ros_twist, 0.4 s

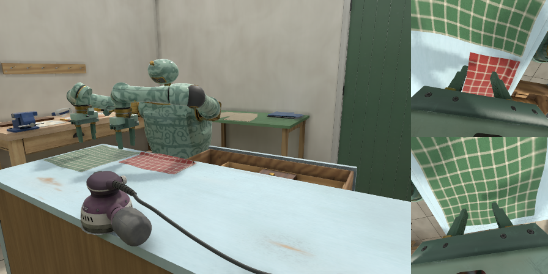R 529 -202 210, -1 0 -100, 99 -14 -1, 55. L 548 51 209, -2 0 -100, -99 16 2, 52. Base. Camera 1395 839 486, -87 -43 -22, -44 90 -2

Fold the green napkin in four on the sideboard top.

right_twist: {linear: {x: 0.028, y: -0.113, z: 0.004}, angular: {x: 0.02, y: 0.00, z: -0.02}}
right_gripper: {position: 0.055}
left_twist: {linear: {x: 0.039, y: -0.183, z: 0.004}, angular: {x: 0.01, y: -0.01, z: -0.01}}
left_gripper: {position: 0.056}
cmd_vel: {linear: {x: 0.000, y: 0.000}, angular: {z: 0.000}}
